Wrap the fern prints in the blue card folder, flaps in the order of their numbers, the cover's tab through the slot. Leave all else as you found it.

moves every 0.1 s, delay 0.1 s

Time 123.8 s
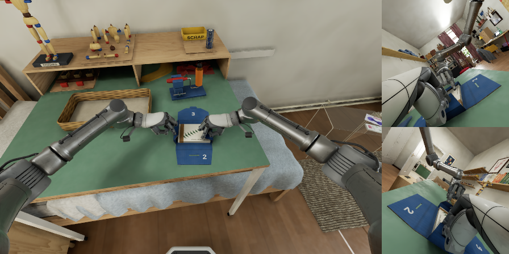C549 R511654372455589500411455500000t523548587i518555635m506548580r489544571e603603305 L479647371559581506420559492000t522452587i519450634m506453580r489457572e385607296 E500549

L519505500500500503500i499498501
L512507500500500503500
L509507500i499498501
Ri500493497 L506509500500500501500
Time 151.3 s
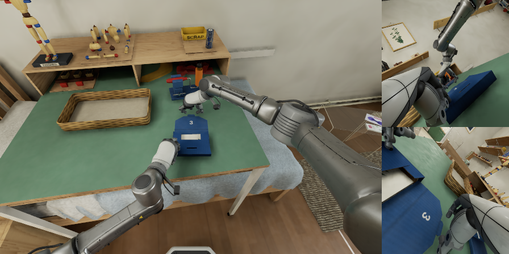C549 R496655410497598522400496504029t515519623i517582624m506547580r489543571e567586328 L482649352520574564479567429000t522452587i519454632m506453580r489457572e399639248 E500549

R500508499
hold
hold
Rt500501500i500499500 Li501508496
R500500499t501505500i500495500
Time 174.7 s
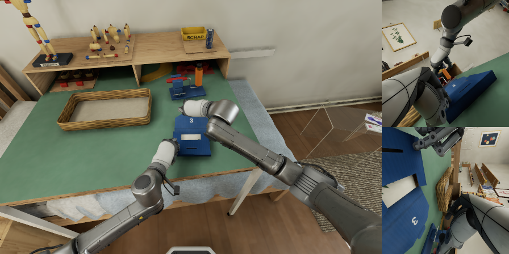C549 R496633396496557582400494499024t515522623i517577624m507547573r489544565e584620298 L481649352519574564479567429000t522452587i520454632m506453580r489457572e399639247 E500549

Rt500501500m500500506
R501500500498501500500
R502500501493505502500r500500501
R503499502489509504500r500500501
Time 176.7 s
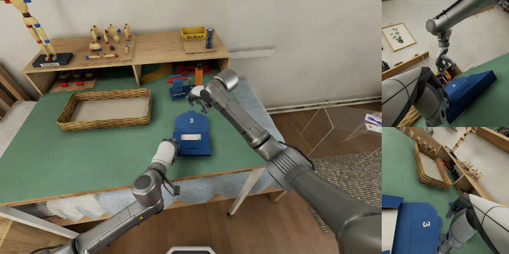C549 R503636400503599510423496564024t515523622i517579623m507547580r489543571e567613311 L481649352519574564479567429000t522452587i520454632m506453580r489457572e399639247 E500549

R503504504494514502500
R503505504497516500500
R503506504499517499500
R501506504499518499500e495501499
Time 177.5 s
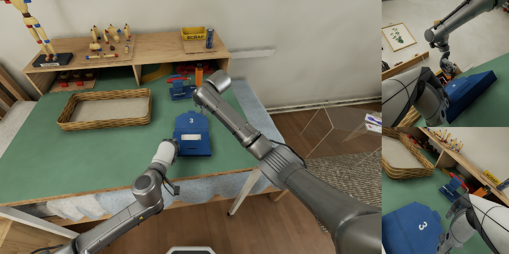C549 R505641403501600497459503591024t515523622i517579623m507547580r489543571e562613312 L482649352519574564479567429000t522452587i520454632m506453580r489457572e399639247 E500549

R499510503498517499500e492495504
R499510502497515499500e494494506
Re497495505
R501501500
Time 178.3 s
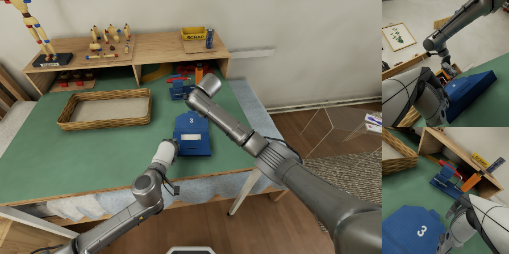C549 R505646405501600492488508599024t515523622i517579623m507547580r489543571e559611314 L481649352519574564479567429000t522452587i520454632m506453580r489457572e399639247 E500549

R499512500495507499500e493493507
R498517501492510499500e491488510
R499510501495507500500e493492507
R499502499499502500500e497497502
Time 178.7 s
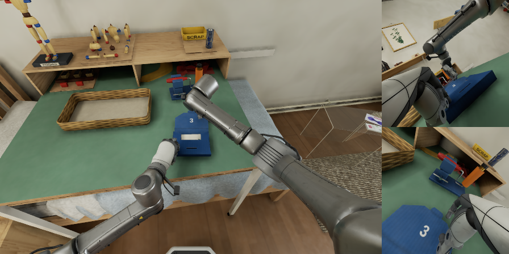C549 R505651405501599485497515599024t515523622i517579623m507547580r489543571e557608316 L482649352519574564479567429000t522452587i520454632m506453580r489457572e399639247 E500549

hold
hold
R502509501493501500500
R501516502488501500500
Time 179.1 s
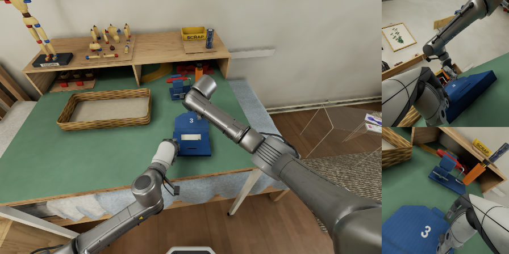C549 R504652405500599484498516599024t515523622i517579623m507547580r489543571e557608316 L481649352519574564479567429000t522452587i520454632m506453580r489457572e399639247 E500549

R489511501491500500500
R479503499498500500500
R483500498505500500500
R493500497510500500500
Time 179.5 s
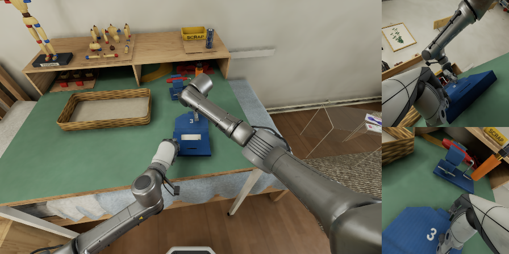C549 R500656404500596473499527596024t515523622i517579623m507547580r489543571e549603319 L482649352519574564479567429000t522452587i520454632m506453580r489457572e399639247 E500549

R499501497512500500500
R499502497512500500500
R498502497511500500500
R498502497510500500500i500499500
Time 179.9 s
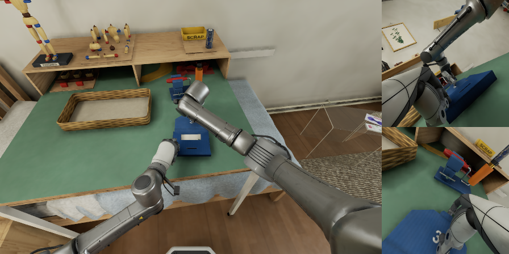C549 R498657404501599488499512599025t515523622i517580624m507547580r489543571e552610315 L481649352519574564479567429000t522452587i520454632m506453580r489457572e399639247 E500549

R498503497510500501500i500498500
R498502498511500501500t500499500
R499502497513500500500
R499501496513500500500t500504500r500500499 L501505500
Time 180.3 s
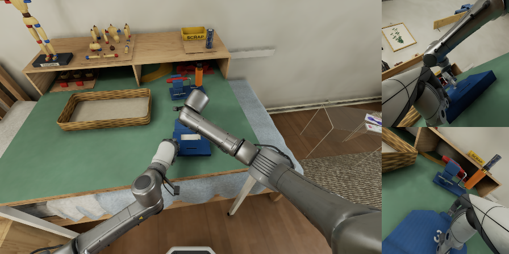C549 R497657405500600503499497600025t515523622i516581624m507547580r489543571e555615310 L481649352519574564479567429000t522452587i520454632m506453580r489457572e399639247 E500549

R499500495t500510499i501492498m500500497r500500497 L501505504
R500500495500500500500t501515498i502486496 L501505508
R500501495496500500500t500510498i502489496m500500496r500500497e501497503 L501506507
R500501494494500500500t499493502i500501500m500500503r500500502
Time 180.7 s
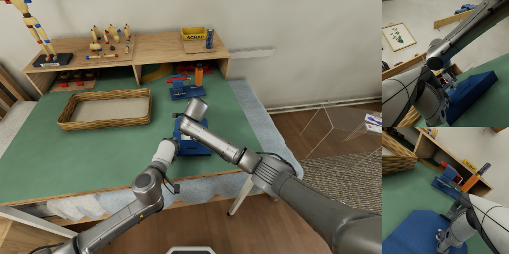C549 R497657404500599513499487599015t517531621i517577624m507547578r489543569e557619307 L482649354520574564479567429000t522452587i521459630m506453580r489457572e399639249 E500549

R501501494494500500500t498487503i499508502r500500503 Li500501500
R501501495494500500500t498488502i499510502
R501501497i498508502 L500508502500500501500i500501500
R502501500498500500500t500499500i499506502
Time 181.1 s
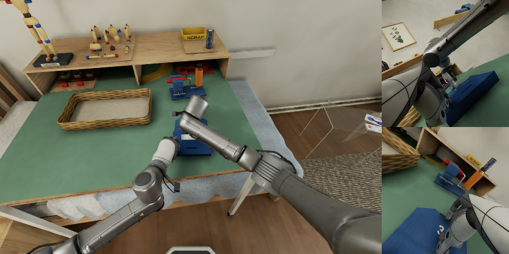C549 R497657401500600506499494600020t516525622i518575622m507547580r489543571e557617309 L482649355520574564479567429000t522453587i521460629m506453580r489457572e399639250 E500549

R507499501497500500500t499497500i498509502
R513496502496501500500i498509501
R518494506495500500500i499506500 Li500501499
R520493510493500500500 Li500499500
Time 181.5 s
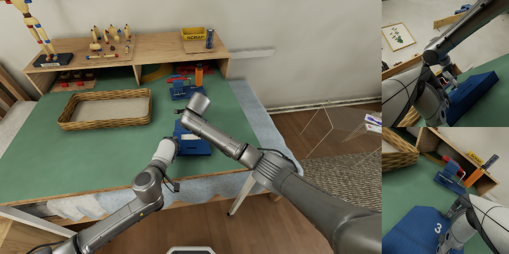C549 R499657401500600500500500600030t515521622i516586624m507547580r489543571e558617309 L482649355520574564479567429000t522453587i521460629m506453580r489457572e399639250 E500549

R514495510490500500500i500497500 Li500498501
R506499509487500500500i501495500 Li499496502
R501502506486500499500i501495499
R500504503486500499500 Li499495502
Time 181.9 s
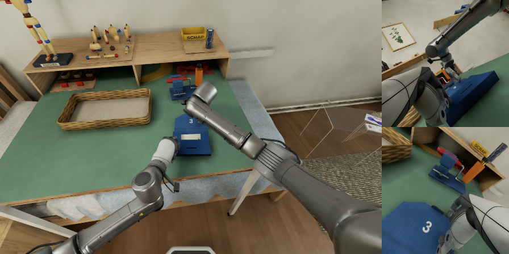C549 R505655404500599486499514599030t515520622i516585624m507547580r489543571e557610315 L481649355520574564479567429000t522453587i521459629m506453580r489457572e399639250 E500549

R500502501492500500500 L500507502
Li499495502
R501500499500500500500
hold
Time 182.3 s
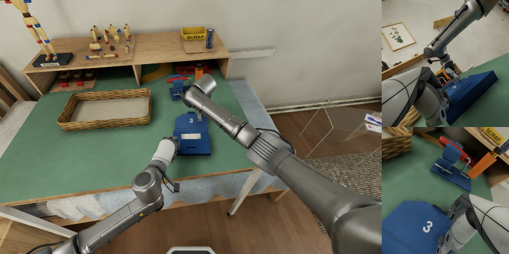C549 R505656404500596473499527596029t515520622i517582623m507547580r489543571e553605319 L482649354520574564479567429000t522452587i520456631m506453580r489457572e399639249 E500549

hold
R500500500504500500500 L501505501
R500501502508500500500 Li500501500
R500501502510500500500
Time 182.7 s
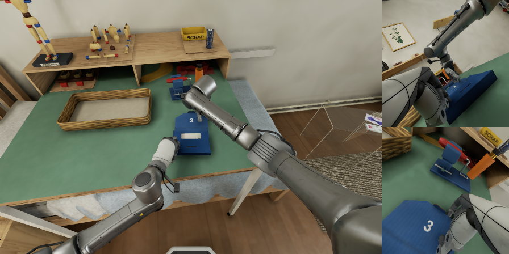C549 R505656404500597477499523597029t515520622i517582623m507547580r489543571e554606318 L482649354520574564479567429000t522452587i520454631m506453580r489457572e399639249 E500549

R500502501510500500500 Li500502500
R500502500510500501500 Li500503499
R501502499511500501500 Li501504498
R501502499511500500500e510511490
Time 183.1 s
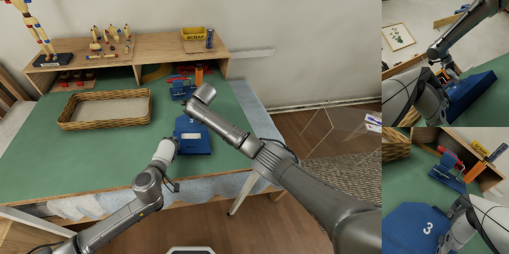C549 R505657406500600492499508600029t515520622i517582623m507547580r489543571e557611314 L482649354520574564479567429000t522452587i520455632m506453580r489457572e399639249 E500549

R500503498511500500500 Li500503499
R501504498513500500500
R501504498515500500500
R501504498510500500500 L501505503i501504498
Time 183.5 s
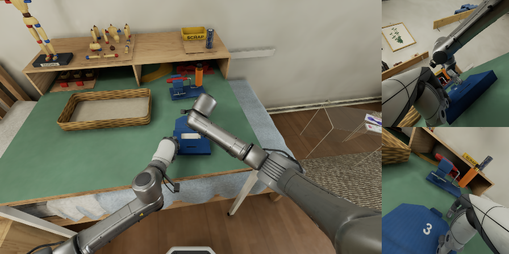C549 R505658406500599511499489599029t515520622i517582623m507547580r489543571e562617309 L482649355520574564479567429000t522453587i520455632m506453580r489457572e399639249 E500549

L501505505
Rt500499501 L501505507i501503498
Rt500498501 L501506507i499500500
Li499497501
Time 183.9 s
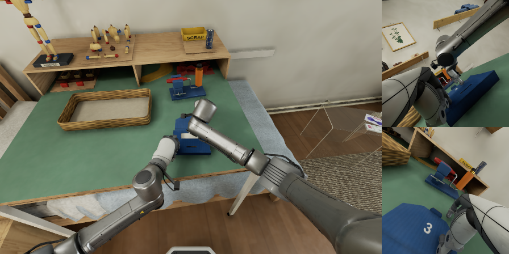C549 R505658406500599517499483599028t515520621i517582623m507547580r489543571e563619306 L482649357520574564479567429000t522453587i521459630m506453580r489457572e400639251 E500549

R500504501499500500500t500498502 Li499495502
R500503501494500500500 Li499497501
R501501502490501500500
R501500501487501500500t500498502
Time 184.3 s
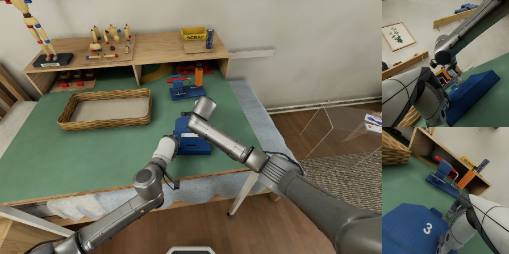C549 R505658406500599511499489599029t515520622i517582623m507547580r489543571e562618307 L481649357520574564479567429000t522452587i520454632m506453580r489457572e400639252 E500549

R500498501486500500500 Li500501500
R500497501486500500500
R501496501485500500500 Li500501499
R501495502485500500500t500501499 Li500501499
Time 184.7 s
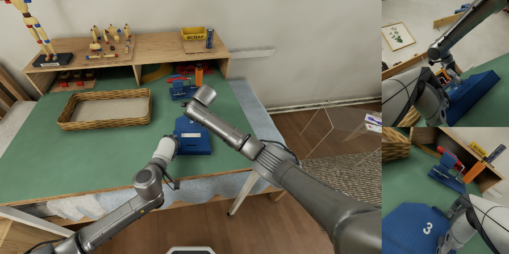C549 R505657406500599490500510599030t514518623i517582623m507547580r489543571e558612313 L482649357520574564479567429000t522452587i520454632m506453580r489457572e400639251 E500549

R500495502486500500500
R500497500491500500500
R500498499
Li500502499
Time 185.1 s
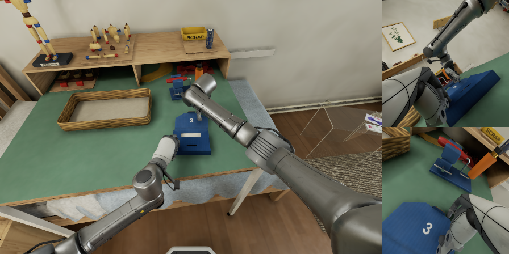C549 R505656405500596473499527596029t515519622i517582623m507547580r489543571e552604319 L482649357520574564479567429000t522452587i520454632m506453580r489457572e400639251 E500549

Li500503499
hold
R500501496502500500500 Li501504498
R500501491503500500500e509508495 Li501505498
R500499488503500500500 Li501506497
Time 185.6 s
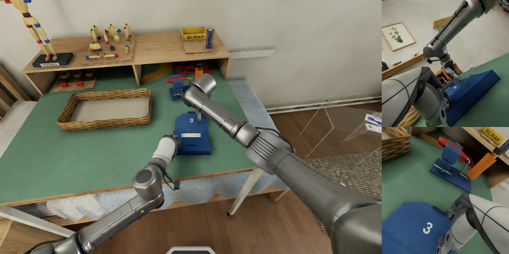C549 R505656405500596473499527596029t515519622i517582623m507547580r489543571e553605318 L482649357520574564479567429000t522452587i520454632m506453580r489457572e400639251 E500549

R500495488503500500500
R500487488504500500500 Li501506497
R498477488506500500500t500501500i500499500
R499472487505500500500t500504500i500495500 Li501507497
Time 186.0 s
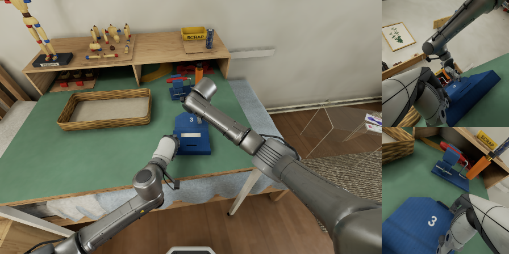C549 R504653400500598480499520598029t515519622i517582623m507547580r489543571e558610315 L482649357520574564479567429000t522452587i520455632m506453580r489457572e400639251 E500549

R499469484503500500500
R498471479502499500500i500501500
R497474474502498500500t501504500 Li500508496
R496479470501497500500
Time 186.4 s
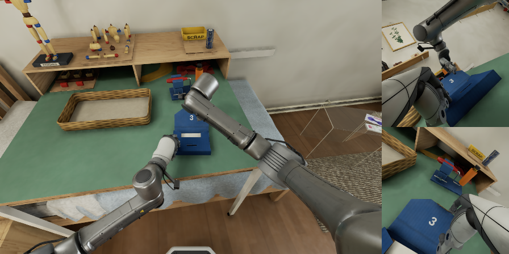C549 R504641393500599487499513599024t515523622i517579624m507547580r489543571e563612312 L481649357520574564479567429000t522452587i522455632m506453580r489457572e400639251 E500549

R496484467501496500500t501504500e508507493
R494490464502496500500t500502499i501495499m500500499e508509490 Li500507497
R492496463502497500500t500506498i501489497m500500496r500500497
R492504463503496500500t500511497i502484496 Li500506497
